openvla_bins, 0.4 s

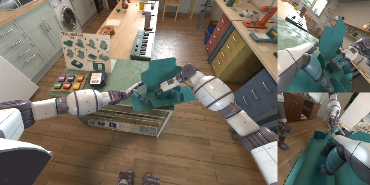R 185 25 814, -5 58 81, -100 3 -8, 55, tips 23 20 153, 30 95 155, 6 96 155. L 68 11 804, 92 36 14, -23 79 -56, 119, tips 22 14 152, 37 -177 120, 6 -181 134. Base. Head 8 55. Camera 1505, 0 -57 -82

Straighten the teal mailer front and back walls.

128 128 128 128 128 128 119 128 128 128 128 128 128 128 128 128 130 142 122 129 126 125 254 128 128 128 128 128 128 128 128 128 128 128 128 128 128
